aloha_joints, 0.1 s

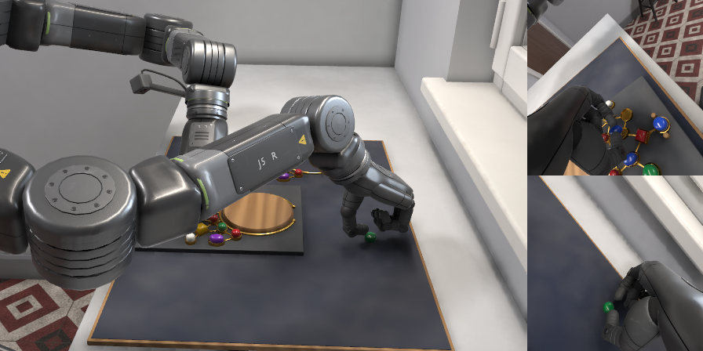R joints 85 12 -75 61 53 -61 31, 690 -15 18, 0 0 -100, 94 34 0, 7, tips 18 31 106, 18 62 108, 6 43 74, -10 40 66, -22 39 59. L joints 79 35 -74 108 88 -65 -22, 429 17 30, 0 0 -100, 0 100 0, 2, tips 18 -35 106, 18 -58 108, 6 -45 63, -10 -42 56, -22 -41 51. Torso joints 184. Base. Camera 556 -702 491, -3 88 -48, 100 4 1
[1.381, 0.610, -1.288, 1.893, 1.544, -1.126, -0.385, 0.02, 0.018, -0.035, 0.106, 0.018, -0.058, 0.108, 0.006, -0.045, 0.063, -0.010, -0.042, 0.056, -0.022, -0.041, 0.051, 1.484, 0.205, -1.300, 1.062, 0.931, -1.064, 0.538, 0.07, 0.018, 0.031, 0.106, 0.018, 0.062, 0.108, 0.006, 0.043, 0.074, -0.010, 0.040, 0.066, -0.022, 0.039, 0.059, 0.184, 0.000, 0.000, 0.000]

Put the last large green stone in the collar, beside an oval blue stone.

[1.360, 0.619, -1.292, 1.899, 1.520, -1.101, -0.356, 0.00, 0.018, -0.040, 0.103, 0.020, -0.052, 0.105, 0.006, -0.045, 0.063, -0.010, -0.042, 0.056, -0.022, -0.041, 0.051, 1.481, 0.200, -1.302, 1.056, 0.928, -1.060, 0.539, 0.10, 0.018, 0.029, 0.106, 0.018, 0.064, 0.108, 0.006, 0.044, 0.074, -0.010, 0.040, 0.066, -0.021, 0.039, 0.059, 0.184, 0.000, 0.000, 0.000]
